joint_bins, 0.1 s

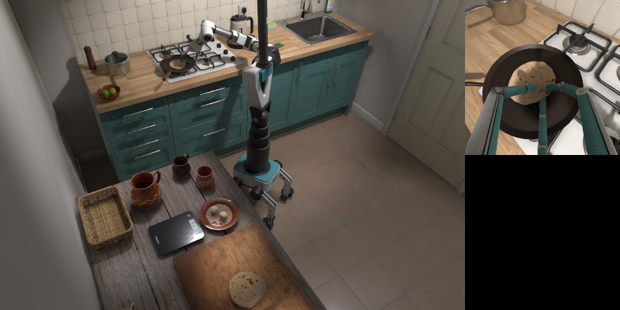R joints 75 44 -51 104 -125 85 -24, 699 -143 128, 63 12 -77, -21 -92 -32, 23, tips 0 -20 200, 14 8 200, -16 10 200. Torso joints 277. Base. Camera -756 1643 1364, 37 -62 -69, -86 -51 1

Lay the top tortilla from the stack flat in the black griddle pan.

129 129 129 129 129 129 128 115 128 121 127 128 128 128 128 128 128 128 128 128 128
